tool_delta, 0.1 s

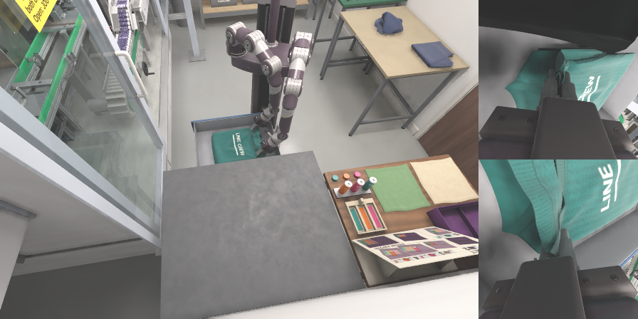R 80 1251 1009, -56 82 -11, -81 -57 -16, 9. L 115 1253 807, -57 82 -11, -80 -58 -15, 9. Base. Camera 1302, -1 85 52, 100 1 0

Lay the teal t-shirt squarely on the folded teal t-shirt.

R500499499500500499519 L500500498500500500519 B500500500
